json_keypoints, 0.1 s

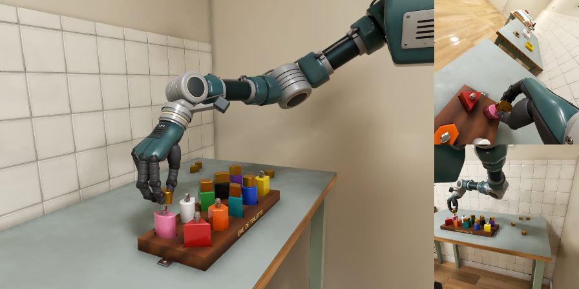R 468 295 112, 1 -1 -100, 7 100 -1, 17, tips 15 29 124, 24 61 126, 7 62 125, -10 42 56, -22 42 51. Base. Camera 84 750 316, 49 -85 -18, -87 -49 -3
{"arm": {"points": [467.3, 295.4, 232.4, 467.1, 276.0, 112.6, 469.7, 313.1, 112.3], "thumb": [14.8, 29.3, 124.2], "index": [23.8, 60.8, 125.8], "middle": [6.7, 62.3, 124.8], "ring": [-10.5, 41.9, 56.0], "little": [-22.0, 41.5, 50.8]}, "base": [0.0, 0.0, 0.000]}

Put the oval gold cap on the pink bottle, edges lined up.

{"arm": {"points": [467.6, 294.3, 231.4, 468.1, 282.4, 111.4, 469.6, 304.9, 111.3], "thumb": [16.9, 44.0, 120.1], "index": [22.8, 52.9, 123.6], "middle": [6.4, 57.2, 122.9], "ring": [-10.7, 42.1, 55.9], "little": [-21.5, 41.1, 50.9]}, "base": [0.0, 0.1, 0.000]}
